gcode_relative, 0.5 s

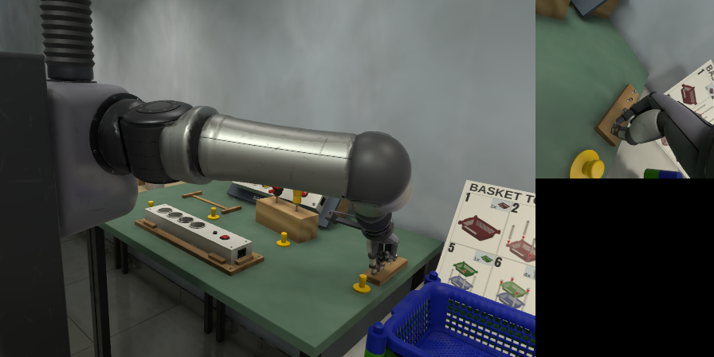R 481 -402 29, 0 0 -100, 97 -25 0, 0, tips 13 29 104, 14 47 106, 5 37 62, -9 34 55. Base. Camera -343 -532 433, 86 43 -26, 46 -89 5

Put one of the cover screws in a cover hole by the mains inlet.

G91 G1 X-0.8 Y4.3 Z18.2 A0.1 B0.0 C1.2 S0.0
M100 (ring) -0.2 0.2 -1.4
